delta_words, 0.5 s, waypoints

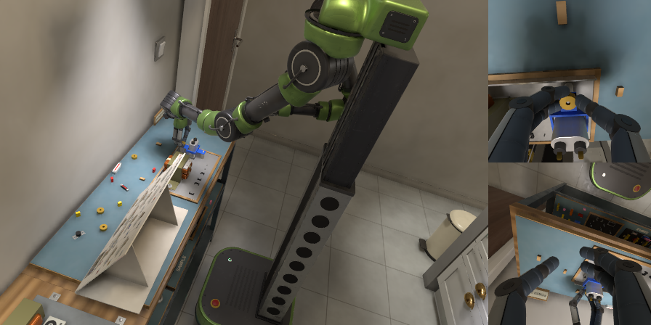R 166 879 1312, -33 94 9, 15 14 -98, 29, tips 0 -24 145, 12 22 146, -12 22 147. L -73 946 1245, 11 99 -3, 39 -1 92, 10, tips 0 15 142, 12 -8 144, -12 -16 145. Base. Camera 1021, 13 62 77, 98 -21 0

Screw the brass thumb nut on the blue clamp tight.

R right 0 open 1t500500500i500500500m500500500 L right 3 up 1 away 1 tipaway 2 cw 18 tipright 1 close 10t500469481i500520491m500530485 B500500500
